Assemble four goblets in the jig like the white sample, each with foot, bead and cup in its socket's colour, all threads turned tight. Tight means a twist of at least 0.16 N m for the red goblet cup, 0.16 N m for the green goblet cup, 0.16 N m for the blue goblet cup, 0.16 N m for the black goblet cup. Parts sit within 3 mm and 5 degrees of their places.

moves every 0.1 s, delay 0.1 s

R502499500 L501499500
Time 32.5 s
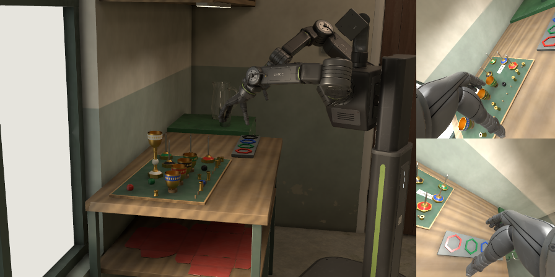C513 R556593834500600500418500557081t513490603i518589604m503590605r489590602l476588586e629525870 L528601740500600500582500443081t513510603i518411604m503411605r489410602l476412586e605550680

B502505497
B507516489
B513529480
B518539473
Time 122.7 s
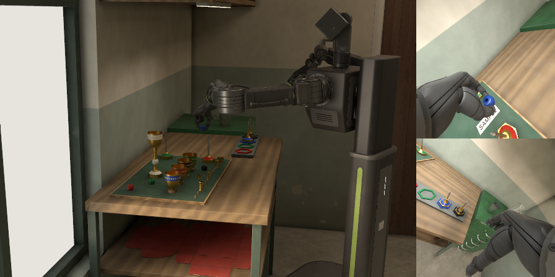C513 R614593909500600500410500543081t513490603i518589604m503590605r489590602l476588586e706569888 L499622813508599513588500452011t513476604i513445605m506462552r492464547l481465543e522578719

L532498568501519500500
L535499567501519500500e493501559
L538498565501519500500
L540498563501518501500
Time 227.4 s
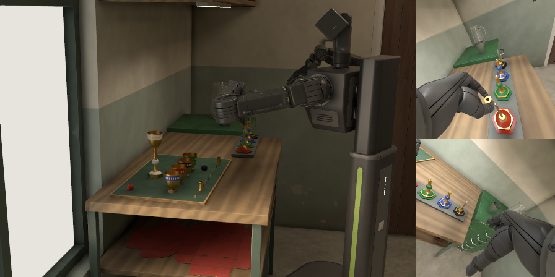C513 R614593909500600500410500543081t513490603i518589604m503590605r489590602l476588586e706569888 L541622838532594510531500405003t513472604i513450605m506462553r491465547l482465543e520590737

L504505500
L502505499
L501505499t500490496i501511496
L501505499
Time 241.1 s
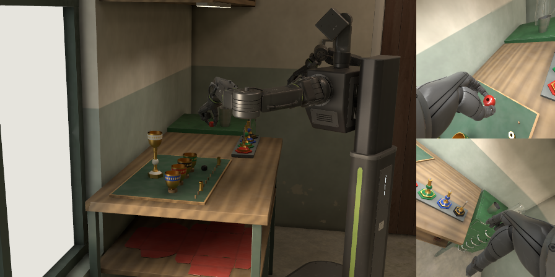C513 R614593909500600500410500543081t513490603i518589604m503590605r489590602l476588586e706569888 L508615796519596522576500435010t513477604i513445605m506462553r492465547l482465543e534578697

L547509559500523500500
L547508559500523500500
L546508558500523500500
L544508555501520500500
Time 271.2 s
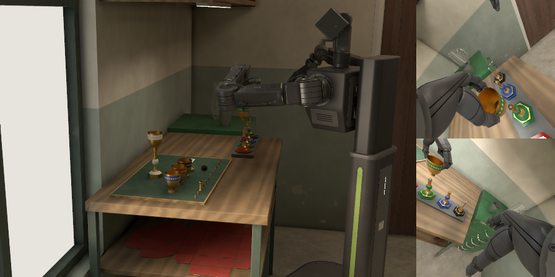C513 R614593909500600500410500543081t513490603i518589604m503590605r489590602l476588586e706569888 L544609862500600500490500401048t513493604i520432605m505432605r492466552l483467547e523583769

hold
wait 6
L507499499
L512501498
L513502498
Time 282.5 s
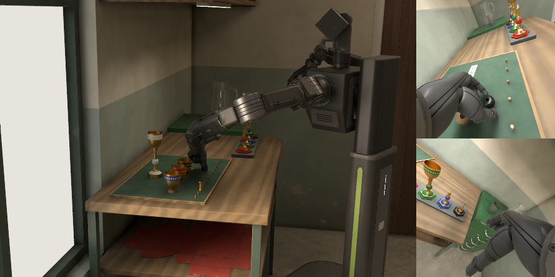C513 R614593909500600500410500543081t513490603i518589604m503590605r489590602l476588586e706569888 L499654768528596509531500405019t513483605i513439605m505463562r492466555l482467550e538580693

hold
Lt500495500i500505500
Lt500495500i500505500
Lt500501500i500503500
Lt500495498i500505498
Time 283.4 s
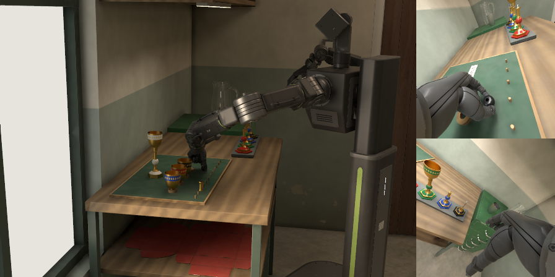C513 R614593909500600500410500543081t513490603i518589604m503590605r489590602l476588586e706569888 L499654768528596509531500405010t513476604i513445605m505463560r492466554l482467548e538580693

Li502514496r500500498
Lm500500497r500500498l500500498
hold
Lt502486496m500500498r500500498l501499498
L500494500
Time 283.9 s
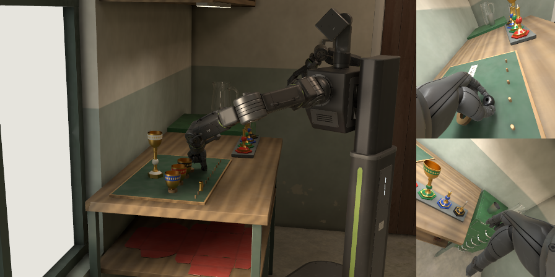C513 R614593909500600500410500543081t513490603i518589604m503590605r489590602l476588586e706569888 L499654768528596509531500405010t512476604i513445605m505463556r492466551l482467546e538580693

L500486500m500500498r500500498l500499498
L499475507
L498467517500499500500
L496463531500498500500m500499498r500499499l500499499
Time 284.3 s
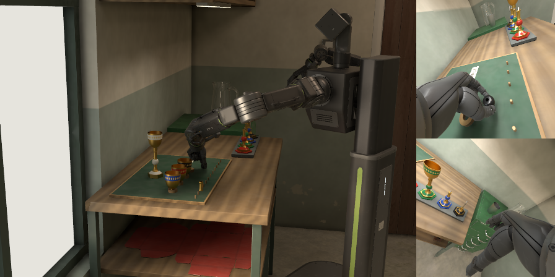C513 R614593909500600500410500543081t513490603i518589604m503590605r489590602l476588586e706569888 L499651769528596509531500405010t513476604i513445605m505463554r492466549l482466543e538579692

L494462545501496500500
L494467557501494500500e479509527
L494475565501492500500
L496483570500492500500r499499499
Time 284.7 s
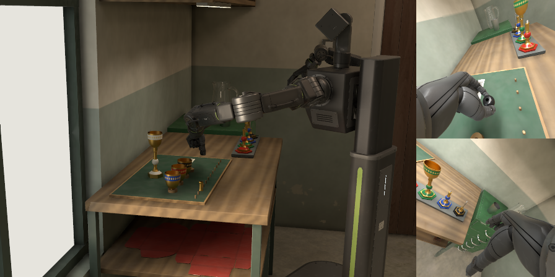C513 R614593909500600500410500543081t513490603i518589604m503590605r489590602l476588586e706569888 L497640781528596510534500406010t513476604i513445605m505462552r492465548l482465543e535581696

L499488573500491500500
L502490574500491501500
L505490574501491501500
L508490573501491501500
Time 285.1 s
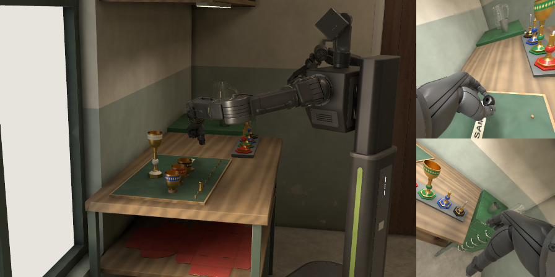C513 R614593909500600500410500543081t513490603i518589604m503590605r489590602l476588586e706569888 L496635803527595512543499410010t513476604i513445605m505462552r491465547l482465543e527585710

L511491573501491501500
L515491572501491501500e486504559
L519491571501491501500e489502560
L522491570501491501500e493501560
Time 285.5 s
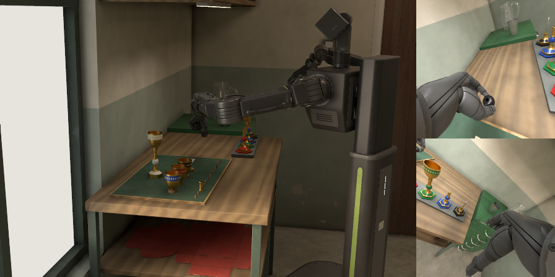C513 R614593909500600500410500543081t513490603i518589604m503590605r489590602l476588586e706569888 L498633824526596514550499414010t513476604i513445605m505462552r491465547l482465543e521588728

L526491569500491500500e497502563
L529491568500491500500e501501564
L533491566500491500500e505500564
L536492565501491501500e509499563
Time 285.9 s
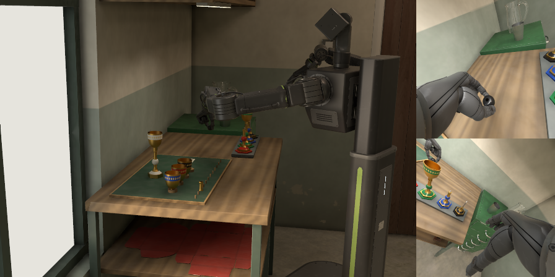C513 R614593909500600500410500543081t513490603i518589604m503590605r489590602l476588586e706569888 L506629849524596517559499420010t513476604i513445605m505462552r491465547l482465543e520588748

L539492563501491501500
L542492561501491501500
L545492558501491501500
L548492556500491500500
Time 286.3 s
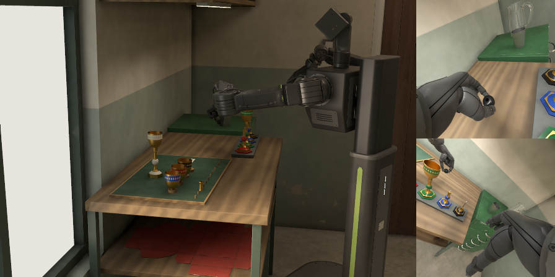C513 R614593909500600500410500543081t513490603i518589604m503590605r489590602l476588586e706569888 L518627870522596519567500426010t513476604i513445605m505462552r491465547l482465543e523588767

L551492554500491500500e531495561
L552492552500491500500e535492559
L554492549501492501500e538490556
L552492544501493501500
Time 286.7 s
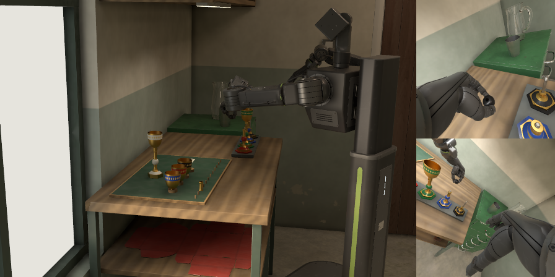C513 R614593909500600500410500543081t513490603i518589604m503590605r489590602l476588586e706569888 L533624888520596521574499433010t513476604i513445605m505462552r491465547l482465543e532586786

L548493538500494500500e539487543
L541494530500496500500e535485537
L532496523
L522496515
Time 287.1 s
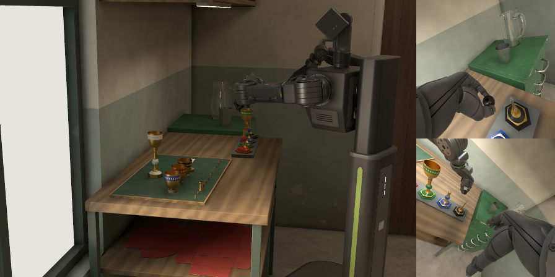C513 R614593909500600500410500543081t513490603i518589604m503590605r489590602l476588586e706569888 L548622901518596522578499438010t513476604i513445605m505462552r491465547l482465543e544582801

hold
hold
hold
hold
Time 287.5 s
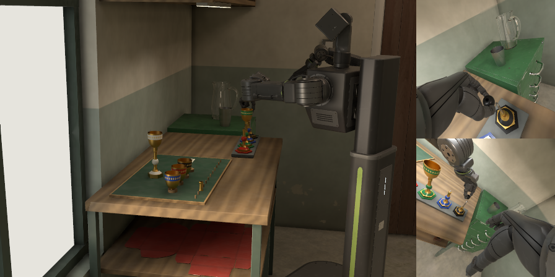C513 R614593909500600500410500543081t513490603i518589604m503590605r489590602l476588586e706569888 L554622905518596523579500439010t513476604i513445605m505462552r491465547l482465543e549581805

hold
hold
hold
L500499497
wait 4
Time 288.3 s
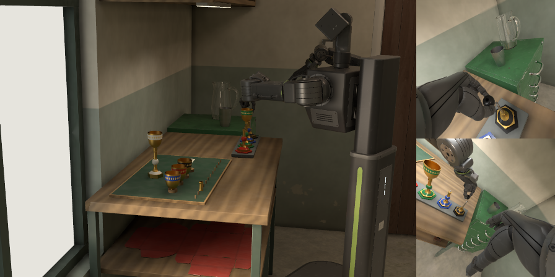C513 R614593909500600500410500543081t513490603i518589604m503590605r489590602l476588586e706569888 L554622905518596523579500439010t513476604i513445605m505462552r491465547l482465543e549581805

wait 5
L503501502
L505503505
L506504506
L505505505
L503504502
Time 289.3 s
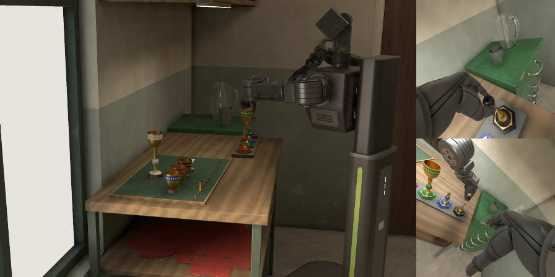C513 R614593909500600500410500543081t513490603i518589604m503590605r489590602l476588586e706569888 L555623907518596523579500439010t513476604i513445605m505462552r491465547l482465543e550581806

L501504500
L500504498
L500504498
L500503498
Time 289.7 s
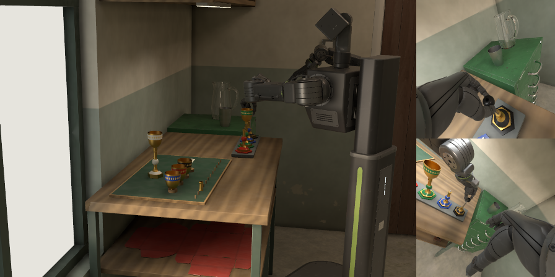C513 R614593909500600500410500543081t513490603i518589604m503590605r489590602l476588586e706569888 L555624907518596523579500439010t513476604i513445605m505462552r491465547l482465543e552582807

hold
hold
hold
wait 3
L500505498
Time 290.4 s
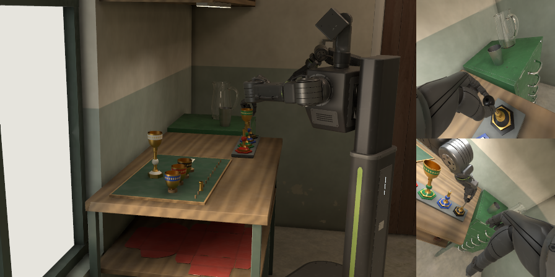C513 R614593909500600500410500543081t513490603i518589604m503590605r489590602l476588586e706569888 L555625907518596523579500439010t513476604i513445605m505462552r491465547l482465543e552583807

L500512498
L500522498
L501528499
L501530499
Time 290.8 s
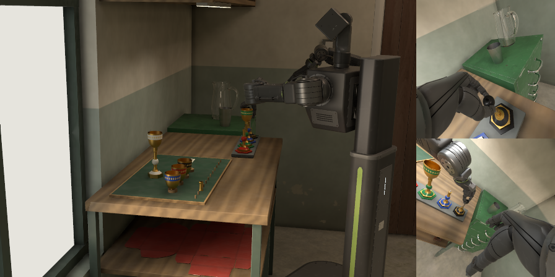C513 R614593909500600500410500543081t513490603i518589604m503590605r489590602l476588586e706569888 L555629907518596523579500439010t513476604i513445605m505462552r491465547l482465543e552584807

L500527498
L501521498
L500515498t500490497i501511497r500499500
L500510498t500496499i500504499r500499500
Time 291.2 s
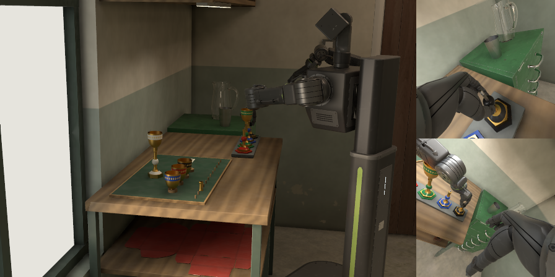C513 R614593909500600500410500543081t513490603i518589604m503590605r489590602l476588586e706569888 L555638907518596523579500439010t513476604i513445605m505462552r491465547l482465543e554589807

Lt500501500i500499500r500501500
Lt500501500r500501500
Lt500502500i500498500
Lt500502500i500498500
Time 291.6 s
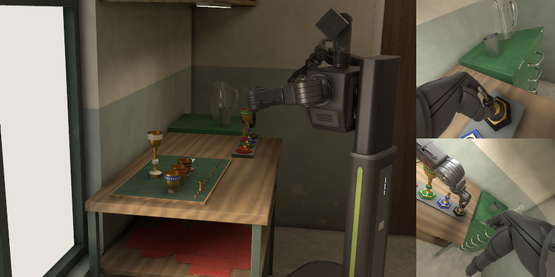C513 R614593909500600500410500543081t513490603i518589604m503590605r489590602l476588586e706569888 L555640907518596523579500439013t513478604i513443605m505462552r491465547l482465543e554591807

Lt500506500i500494500m500500502r500500501l500501501
L501499499m500501505r500502502
Lr500501505l500501503
Lt500502500m500500505
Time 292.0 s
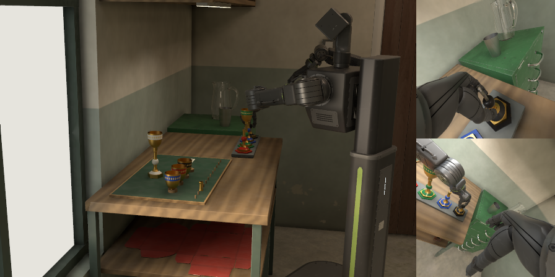C513 R614593909500600500410500543081t513490603i518589604m503590605r489590602l476588586e706569888 L555640907518596523579500439021t513483604i512438605m505463556r492466549l482466544e554591807

L499495497i500499500m500500505r500500503l501501505
L496487494m500500504r500500502e492490496
L491477488m500500503r500500502l500501503e483487491
L484468481e474483484
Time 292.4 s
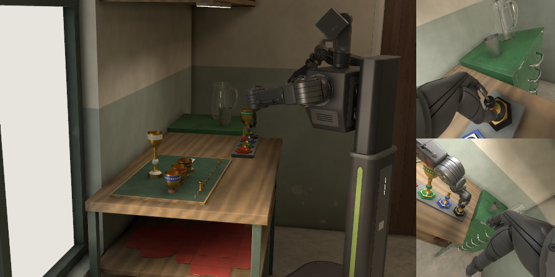C513 R614593909500600500410500543081t513490603i518589604m503590605r489590602l476588586e706569888 L555638907518596523579500439022t513485604i512436605m505463561r492466553l482467549e553590807

L474464472t500495500i500505500r500500502l500500501
L464465463
L456471455500499500500i500505500
L452478449499499500500t500497500i500504500e458491454
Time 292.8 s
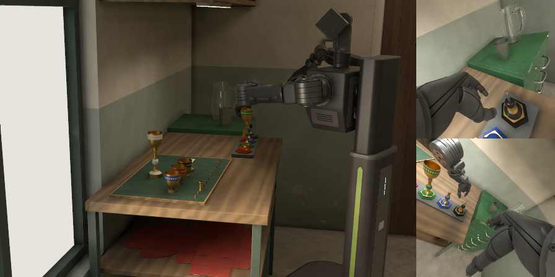C513 R614593909500600500410500543081t513490603i518589604m503590605r489590602l476588586e706569888 L547628898518596523579500439016t513481604i513440605m505463562r492466555l482467550e543585800

L450486445t500493498i501508498m500500498r500500498l500500499e460493448
L450493443499499500500t500499500i500502500m500501500r500499500l501500500e464494447
L451499442499498500500i500498500m500500501r500500501
L453502440t500503501r500500501l500500501
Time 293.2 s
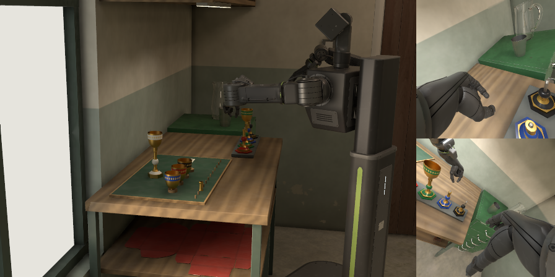C513 R614593909500600500410500543081t513490603i518589604m503590605r489590602l476588586e706569888 L531624882517596523580501440010t513477604i513445605m506464562r492466555l482467549e530583784

L454504439498498500500
L456504438
L458503436498499501500e485499440
L460503435499499501500e489498439
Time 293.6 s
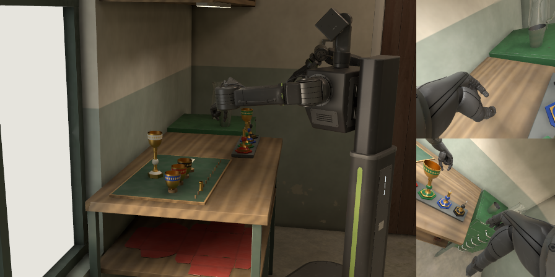C513 R614593909500600500410500543081t513490603i518589604m503590605r489590602l476588586e706569888 L518625866516596523581500441014t513479604i513443605m506463563r492466555l482467550e522583766

L462504433499498501500e493497437
L464504432e497498437
L466504432499498500500e501497437
L468504431e504495440
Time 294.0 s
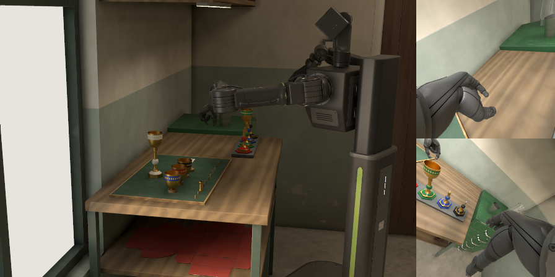C513 R614593909500600500410500543081t513490603i518589604m503590605r489590602l476588586e707569888 L504626843514596522582501443014t513479604i513443605m506463563r492466555l482467550e519582746

L471503430499499500500
L474503429499499500500
L477502429499498500500
L479503428498498500500
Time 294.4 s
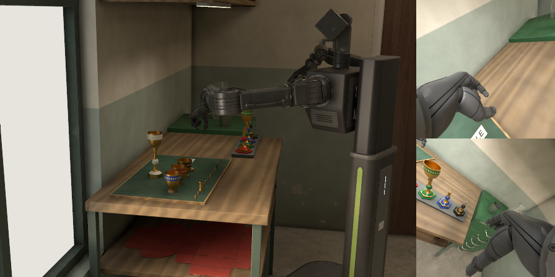C513 R614593909500600500410500543081t513490603i518589604m503590605r489590602l476588586e706570888 L495627821514597522583501444014t513479604i513443605m506463563r492466555l482467550e521581726

L481503427
L484504427498499500500
L487503426499499500500
L490503426499498501500
